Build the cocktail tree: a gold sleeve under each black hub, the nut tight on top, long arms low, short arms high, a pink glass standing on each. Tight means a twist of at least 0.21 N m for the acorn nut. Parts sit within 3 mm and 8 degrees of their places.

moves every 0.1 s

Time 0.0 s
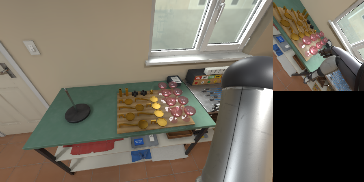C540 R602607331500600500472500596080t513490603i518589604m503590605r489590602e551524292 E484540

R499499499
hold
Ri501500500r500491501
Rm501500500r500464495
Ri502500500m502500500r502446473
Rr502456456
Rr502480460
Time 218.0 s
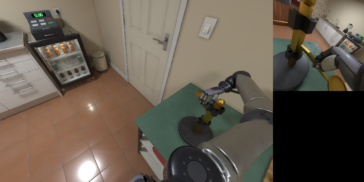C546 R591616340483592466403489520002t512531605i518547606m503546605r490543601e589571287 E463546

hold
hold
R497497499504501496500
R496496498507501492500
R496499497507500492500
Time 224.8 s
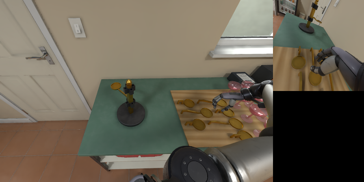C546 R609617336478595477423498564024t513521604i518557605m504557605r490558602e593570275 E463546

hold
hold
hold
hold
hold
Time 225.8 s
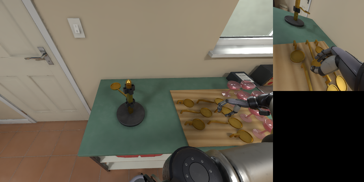C546 R619625333469594483449499586024t513521604i518557605m504557605r490558602e595573270 E463546

R539532492498539503500
R530528495499532502500
R520524497499523501500
R509514499499512501500
hold
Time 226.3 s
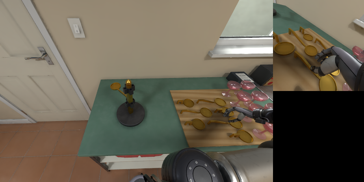C546 R629636331461592495486500599024t513521604i518557605m504557605r490558602e594579268 E463546

R499501500
R499500500500500499500
hold
R498499500
hold
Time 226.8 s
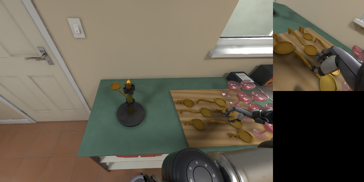C546 R630636331462592495486500599024t513521604i518557605m504557605r490558602e594579268 E463546

hold
R494510500
R489521500
R486528499
R487526499
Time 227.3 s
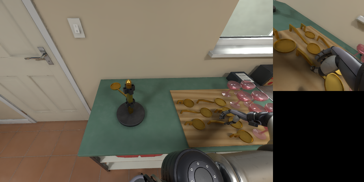C546 R627643331461592495486500599024t513521604i518557605m504557605r490558602e594582266 E463546

R491516499
R495507500
hold
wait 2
Rt500504500i500495500m500496500r500496500
hold
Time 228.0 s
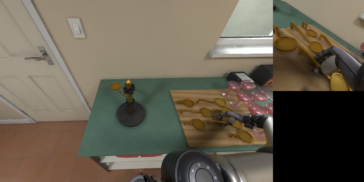C546 R625646331462592495486500599022t513522604i518556605m504557605r490557602e594584265 E463546

Ri500494500m500496500r500496500
Rt500503500i500494500m500495500r500496500
Rt500503500i500494500r500496500
Ri500494499m500495500r500496500
Rt500503500i500494499m500495500r500496500
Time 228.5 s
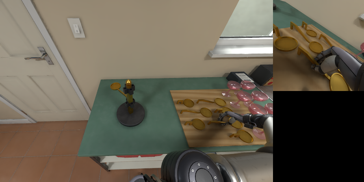C546 R625646331462592495486500599009t513527604i518547606m504550605r490551602e594584265 E463546

Rt500503500i500494500m500495500r500496500
Rt500499500i499500500m500495500r500496500
Rt499500500i500499499m500497500r500495500
Rt501511497i499493497m500498499r500493500
Rt502523492i499487495m500496497
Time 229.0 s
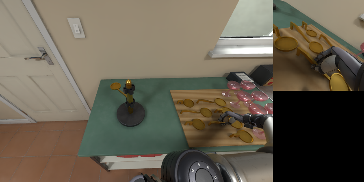C546 R625646331462592495486500599005t513527604i518545605m504544605r490544602e594584265 E463546

Rt504530486i499483492m500494495
Rt503528487m500494496r501495498
Rt503528487i499482492m501493497r501494497
Rm501493497
hold
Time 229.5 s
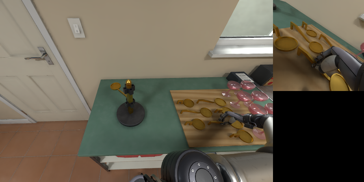C546 R625646331462592495486500599002t513529604i518544606m504544605r489542602e594584265 E463546

Rt503528486
hold
hold
R497490500
R493480501e503489489
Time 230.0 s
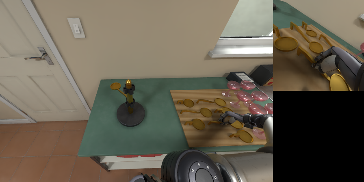C546 R625646331461592495486500599002t514529604i518544606m504543605r489542602e594583265 E463546

R480469506500499500500e504483480
R465464511501498500500
R449463517501495499500
R439465522501493499500
R432469525501491499500
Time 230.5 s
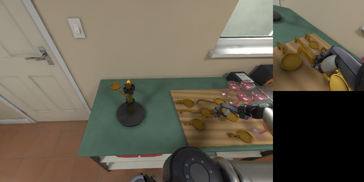C546 R610632336463593493481499598002t514529604i518544606m504543605r489542602e596573256 E463546

R429473527501490500500
R428477526502489500500t501528487i497481491m500494497
R427480526502489500500
R427482526502488499500
R426483526502488499500
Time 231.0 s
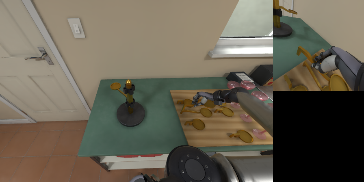C546 R579622348465593489465498594002t514529604i519544606m504543605r489542602e596565260 E463546

R426484526502488499500
R426485525502488500500
R425486523502488500500
R425487522502488500500
R424487520502489500500
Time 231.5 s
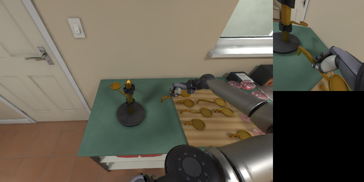C546 R546615358468594486448496585002t514529604i519544606m504543605r489542602e593563276 E463546

R425487520502489500500
R426488518502490500500
R430489515502491500500
R442492511502493500500t500528486m500495497r501494497
R458495506501495500500
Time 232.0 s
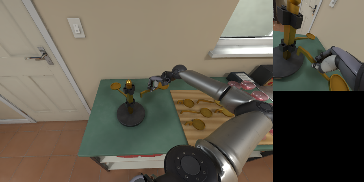C546 R515611366471594483436494577002t514529604i519544606m504543605r489542602e585567295 E463546

R476498502
hold
hold
R499499499501500500500
hold
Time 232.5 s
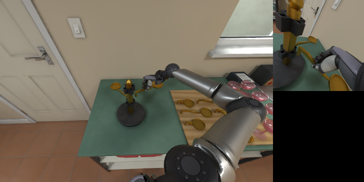C546 R509611366471594483434493575002t513529604i519544606m503543605r489541602e583568298 E463546

R500499500
R499500499500500501500
R496503496500500506500t500528487i497481490m501495498r502493497
R493506492501500511500
R491508490502500513500
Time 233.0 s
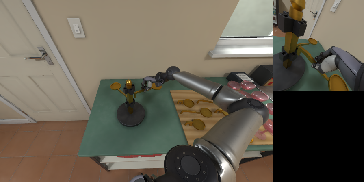C546 R508612365463592483435487575002t513529604i518544606m504543605r489541603e584568297 E463546

R492507490502500511500
R494505493501500507500
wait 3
R499499499
hold
hold
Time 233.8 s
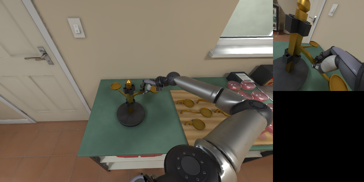C546 R506614363456588485436481575002t513529604i518544606m504543605r489541603e585568295 E463546

R498500499501500499500
R498501499
R498503499501500499500
R499503499
R500503499
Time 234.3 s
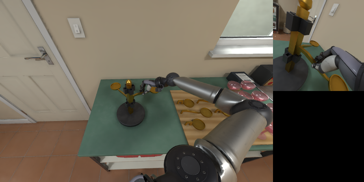C546 R505615363457589485436481575002t513529604i518544606m504543605r489541603e585568295 E463546

R501501499m500496498r502493496
R502500499
R502500499500500499500
R501499500500500498500
R499499500499500496500r500495497
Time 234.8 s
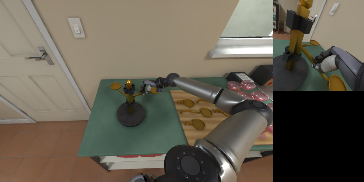C546 R506616363458589485436482575002t513529604i518544606m504543605r491541602e585568295 E463546

R497499500498500495500
R496499500498500494500
R497499500499500495500r501493496
hold
hold
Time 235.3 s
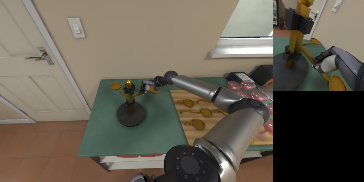C546 R506616363463592483435488575002t513529604i518544606m504543605r489541602e584568297 E463546

hold
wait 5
R498497499500499494500
R496496499501499489500
R496500500502499490500
R497505500502500494500
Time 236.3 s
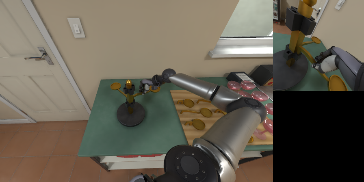C546 R505615363472595484433493574002t513529604i518544606m504543605r489541602e583568298 E463546

R499510499
R499512499501500498500
R499512499
R498510499501500498500
R499506499t499528486m500497498
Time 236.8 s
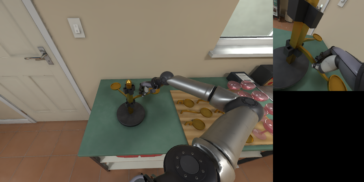C546 R505620363475596485433494574002t513529604i518544606m504543605r489541602e582569299 E463546

hold
hold
hold
Rt499515495i499490496m500498499r501496498
Rt500500501i500499500m500500501r500499500
Rt500499500i500502500m500502500r500502500
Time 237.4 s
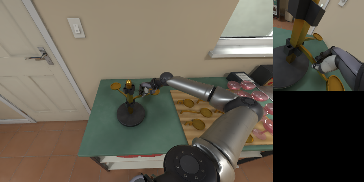C546 R505621363475596485433494574004t513527605i519544606m504544605r489541602e582569299 E463546

Rt500498500i500503500m500503500r500503500
Rt500497499i500506500m500504499r500504500
Rt500493499i500511500m500510500r500512500
Ri499511499m500511500
Rt500497500i499507499r501508500
